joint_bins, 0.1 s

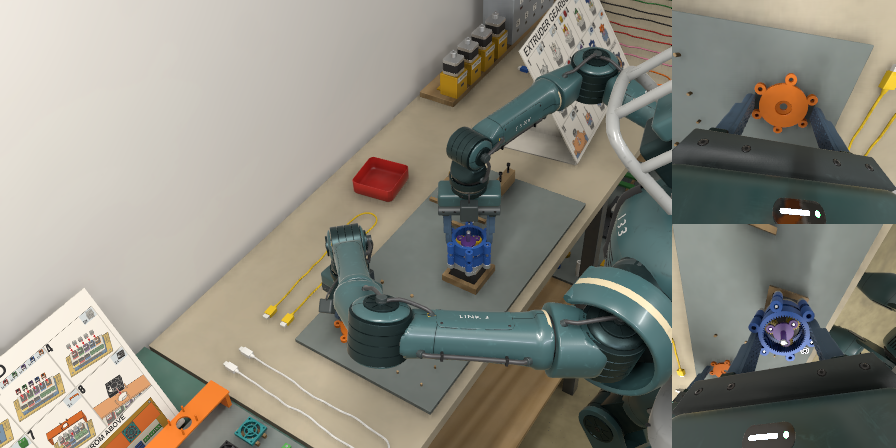R joints 98 12 -94 93 -82 88 -44, 422 17 117, -1 0 -100, -82 -57 1, 65. L joints 102 43 -118 88 -80 70 -49, 512 251 26, 0 0 -100, 100 -1 0, 78. Torso joints 379. Base. Camera -209 940 1193, 54 -50 -68, -74 -66 -10

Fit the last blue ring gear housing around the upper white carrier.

127 128 127 128 127 127 128 127 128 128 128 128 128 128 128 180 128 128 128 128
